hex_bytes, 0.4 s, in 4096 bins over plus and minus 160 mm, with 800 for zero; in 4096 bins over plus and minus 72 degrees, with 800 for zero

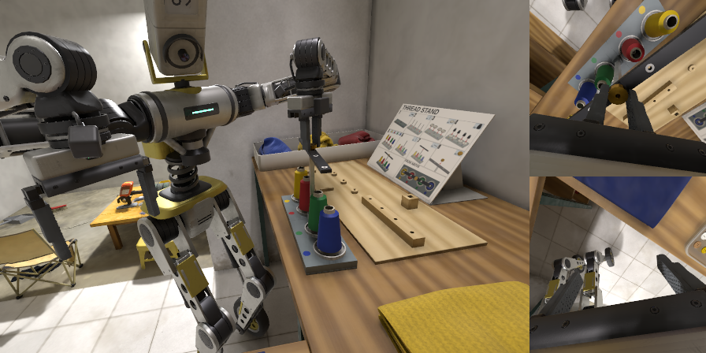R -233 170 305, 0 100 0, -61 0 -79, 110. L 106 158 624, 0 100 0, 78 0 62, 27. Base. Camera 1208, -3 35 93, 100 9 0

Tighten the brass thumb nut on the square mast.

8008008008008008000007FF7FE7F48047FEABD9EC800800800
